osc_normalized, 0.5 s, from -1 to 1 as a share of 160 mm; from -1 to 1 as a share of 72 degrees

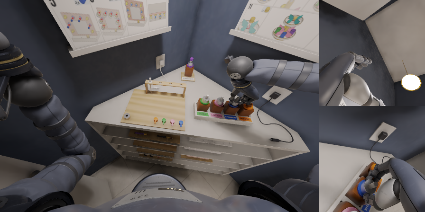R 459 -393 988, 2 0 -100, -3 -100 0, 25, tips 14 26 124, 24 66 126, 6 66 125, -10 41 58, -21 40 52. L 344 219 1435, 33 -63 70, 20 -68 -71, 96, tips 15 12 123, 21 -106 124, 4 -106 125, -13 -107 122, -28 -104 102. Camera 126 -3 1392, 62 -3 -78, -4 -100 0

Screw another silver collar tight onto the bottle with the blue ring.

[0.002, 0.004, -0.003, 0.005, 0.001, -0.692, 0.79, -0.009, -0.064, 0.022, 0.003, 0.036, 0.010, 0.002, 0.031, 0.011, 0.000, 0.005, -0.009, -0.002, 0.006, -0.006, 0.000, 0.000, 0.000, 0.000, 0.000, 0.000, -1.00, 0.000, 0.000, 0.000, 0.000, 0.000, 0.000, 0.000, 0.000, 0.000, 0.000, 0.000, 0.000, 0.000, 0.000, 0.000]
